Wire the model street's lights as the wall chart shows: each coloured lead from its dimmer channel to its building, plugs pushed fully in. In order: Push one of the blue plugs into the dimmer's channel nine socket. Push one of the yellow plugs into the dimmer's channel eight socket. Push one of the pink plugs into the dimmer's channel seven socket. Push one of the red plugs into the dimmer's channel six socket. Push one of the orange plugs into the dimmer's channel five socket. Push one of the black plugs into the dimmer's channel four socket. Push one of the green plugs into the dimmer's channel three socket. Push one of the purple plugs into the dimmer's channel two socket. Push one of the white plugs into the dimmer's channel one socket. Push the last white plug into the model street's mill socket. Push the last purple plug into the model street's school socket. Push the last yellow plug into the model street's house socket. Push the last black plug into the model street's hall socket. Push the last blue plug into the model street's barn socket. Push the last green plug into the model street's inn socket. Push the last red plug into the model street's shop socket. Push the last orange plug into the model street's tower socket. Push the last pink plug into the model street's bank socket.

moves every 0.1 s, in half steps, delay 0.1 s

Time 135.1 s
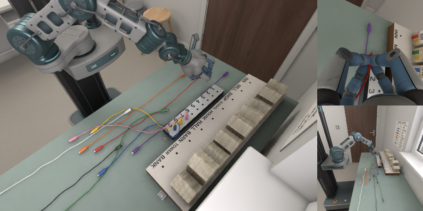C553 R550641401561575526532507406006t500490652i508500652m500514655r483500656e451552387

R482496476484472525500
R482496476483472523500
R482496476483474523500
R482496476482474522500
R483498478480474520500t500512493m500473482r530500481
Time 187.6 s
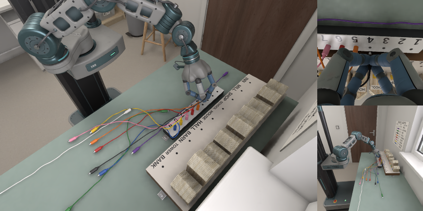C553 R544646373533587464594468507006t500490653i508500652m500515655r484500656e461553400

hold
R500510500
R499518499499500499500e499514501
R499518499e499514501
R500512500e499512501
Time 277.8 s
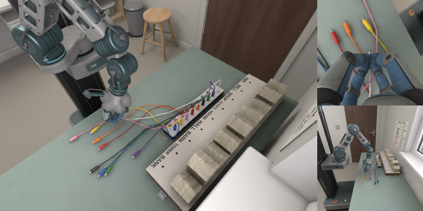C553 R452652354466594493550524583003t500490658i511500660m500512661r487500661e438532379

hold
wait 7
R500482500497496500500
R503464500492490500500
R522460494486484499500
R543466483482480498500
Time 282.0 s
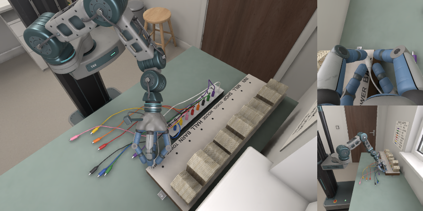C553 R491652311489556418506583556023t500478657i522500658m500520657r477500657e471559385

R507508502479518516500r502500500
R505508503481516514500r502500500
R501506501488510508500i499500500r502500501
R500504500496504504500t500503500i495500500m500496500r503500501
Rt500504500r504500500
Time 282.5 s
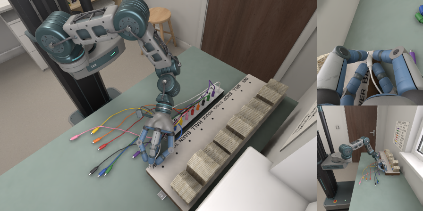C553 R493652312475543413503590543020t500480657i519500658m500519658r480500658e482571389

Rt500504501m500499500r504500500
R497504497t500504498i492500496m500491496r509500496
Rt500510495i483500491m500481491r519500491
R496502498t500515491i475500485m500471484r527500484
R497500500t500517490i474500482m500466478r532500479
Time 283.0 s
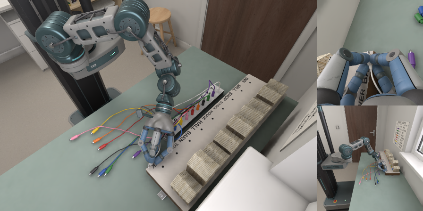C553 R492652312475543413503590543008t500489654i509500654m500516657r484500657e482571389

R496498501t500516490i474500481m500466477r532500478
R497496503
R497494503
R497492503501500499500i475500482
R494486505503498497500
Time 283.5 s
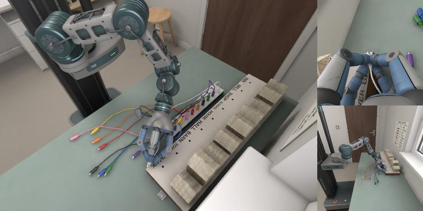C553 R491651312475543413503590544007t500490654i509500654m500515657r485500657e481569389

R491482508506496497500
R487478509509494495500
R485474511509492492500
R487476509509492492500
R491480508509494495500
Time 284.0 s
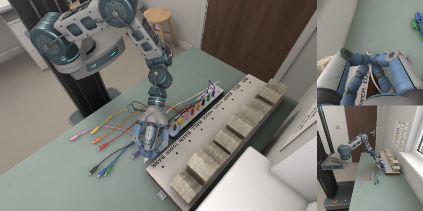C553 R488645315483550415505586550007t500490654i509500654m500515657r485500657e473557389

R496488504506496497500
hold
hold
hold
hold
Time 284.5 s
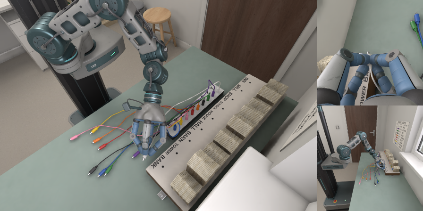C553 R488644316485553416505585553007t500490654i509500654m500515657r485500657e470554389

hold
hold
R494484508506502497500
R491466514513504496500
R504444510520506495500
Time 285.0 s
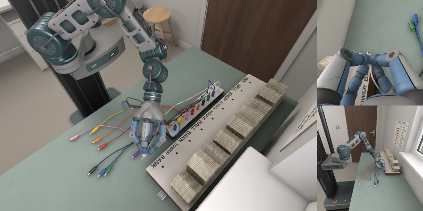C553 R487640317485557419507582556007t500490654i509500654m500515657r485500657e467549389

R522430504524508494500
R539422505530510492500
R552424513533510489500
R566444529533510486500e491482492
R577470547532512485500
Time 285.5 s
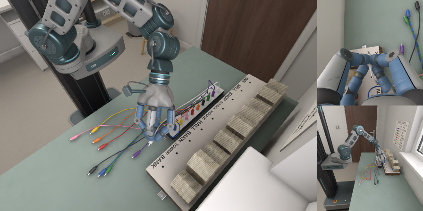C553 R498623322485578439519563575007t500490654i509500654m500515657r485500657e458536386

R582486558534512483500
R584494564532510482500
R584496564531510480500
R584496564531510480500
R584496564531510480500
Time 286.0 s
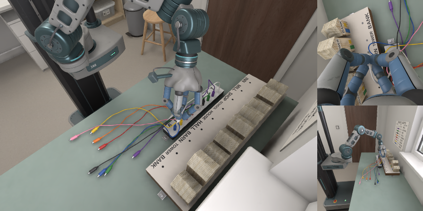C553 R521621339494593465535535587007t500490654i509500654m500515657r485500657e464537387

R583496566530510479500
R583496566530510476500e508524485
R583498566530510476500
R583498563530510476500
R584498564530512473500
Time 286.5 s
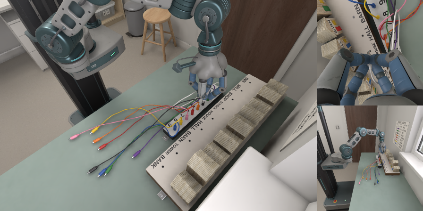C553 R544620358511599490547504588007t500490654i509500654m500515657r485500657e469543384

R583498566528512472500
R581498567527510470500
R584498567527510470500
R584500567526510472500
R586504566524510470500
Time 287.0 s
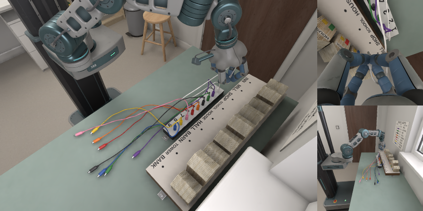C553 R567618376535593510552472580007t500490654i509500654m500515657r485500657e475547382

R583514563523510472500
R578538545517506480500
R569564527511504488500e548560503
R549578513
R525576504
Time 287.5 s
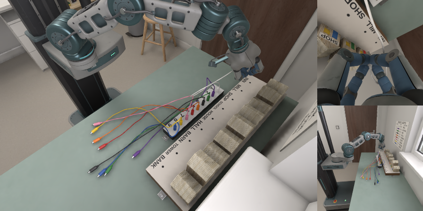C553 R586630387548586519551455573007t500490654i509500654m500515657r485500657e485559384

R508562500
R501550499
R499536499
R500524500
R500518500
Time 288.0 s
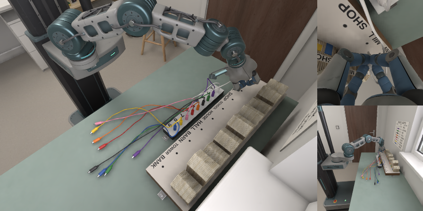C553 R587642387549585519551454573007t500490654i509500654m500515657r485500657e488564384

R500512500
R500506500
R500502500
hold
hold
R499510499
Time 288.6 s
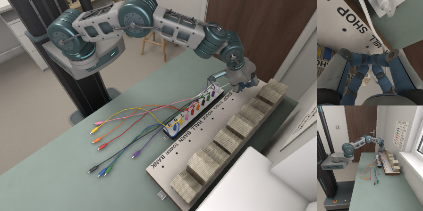C553 R587644387549585519551454573007t500490654i509500654m500515657r485500657e488565384

R499518499497500500500
R500518500
R500514503
R499512501
R499514499
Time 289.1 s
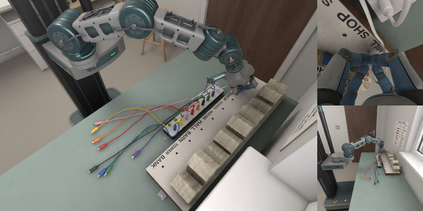C553 R587647387549585518551455574006t500490654i509500654m500515657r485500657e489567384

R500518500
R500520500
R500524500
R500528500
hold
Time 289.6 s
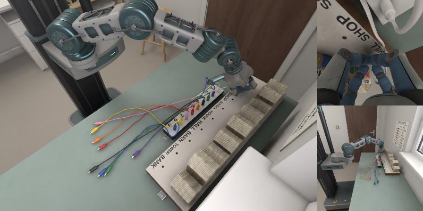C553 R587649387550585518550455574006t500490654i508500654m500515657r485500657e489568384

Rt500514491
R500514500
R500508500
R500504500
R500498500
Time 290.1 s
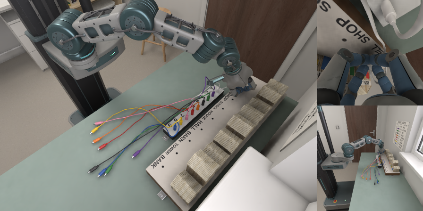C553 R587649387550585518550455574006t500490654i509500654m500515657r485500657e489568384

hold
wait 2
Rm500468478r531500479
Rt500508495i484500489m500476485r523500486
Rt500496501i501500499m500494495r506500496
Rt500488503i513500503m500507500r494500500
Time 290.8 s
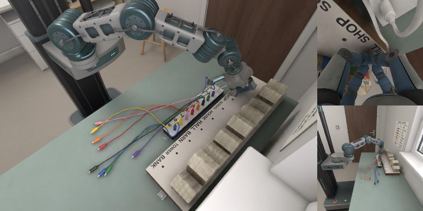C553 R587649387549585518551455574008t500489654i510500654m500516657r484500657e489567384

Rt500488504i514500504m500508501r492500501
Ri513500503m500508501r492500501
R500498500i506500501m500507501r495500501
Rt500497500r499500500
Rt500496501
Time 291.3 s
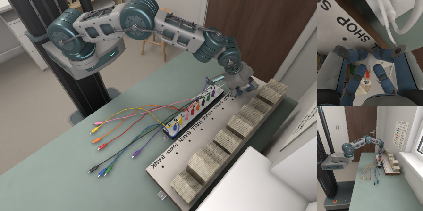C553 R587649386549585518551455574027t500478657i524500657m500524657r476500658e489567384

hold
hold
hold
R500500500t500496501
R500498500m500502501
R500494500
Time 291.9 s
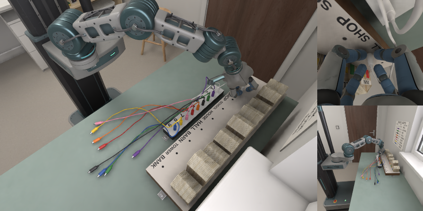C553 R587649386549585518551455574029t500477657i524500657m500525657r476500657e489567384

R500486500t500497501m500501501
R500478500
R493468501t500502500
R484462501
R473452497e471470494
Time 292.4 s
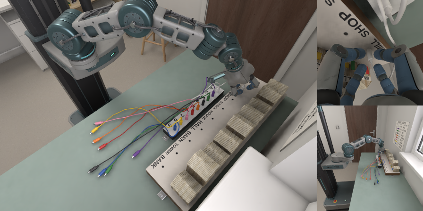C553 R586644386549585518551455574030t500475658i524500657m500524658r476500657e486563384

R466444495t500501499m500499500
R473436500500496506500t500505498i493500498m500491497r507500498
R482430510498490513500t500503500i497500500m500496499r503500500
R485420516496486517500t500506498i492500497m500491496r509500496
R472414514495486518500t500499501i502500501m500501501r499500501
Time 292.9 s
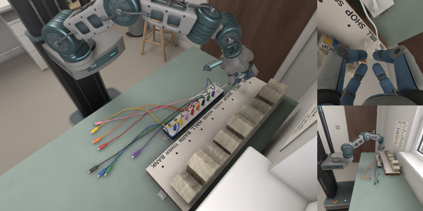C553 R579627387544588519550459576021t500479657i520500656m500519656r480500657e482553384

R443434505493484519500t500499501i502500501
R416466500492484521500i503500502m500504502
R401488494492484521500
R396498491492484518500
R396504491492484518500e439478495
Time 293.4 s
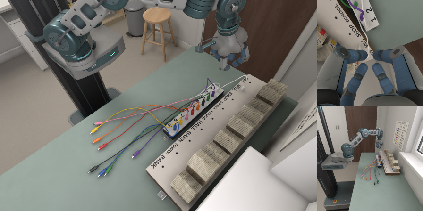C553 R559615388526595517544472585022t500479658i521500657m500521657r479500657e471542385

R397506487492484518500e444478497
R404512473492486518500e449482494
R409516458490486519500
R418522442490484519500
R429524432491484516500
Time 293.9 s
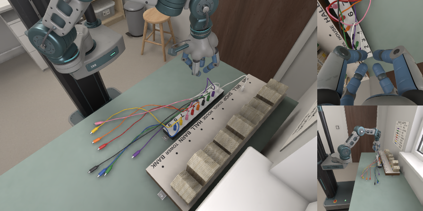C553 R533617380510599511535486593023t500479658i521500658m500521657r479500657e457538383

R432528427491486516500
R432526427488486516500
R432526427488486516500
R433526428486486515500
R433526428486486515500
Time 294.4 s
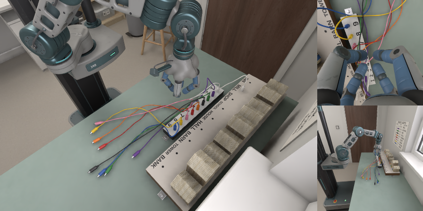C553 R514625360495600503523499597023t500479658i521500658m500521657r479500657e451539379

R432524427486486515500
R432526427485486513500e489506494
R432528427485486513500
R435532430484486512500
R441538434482486513500
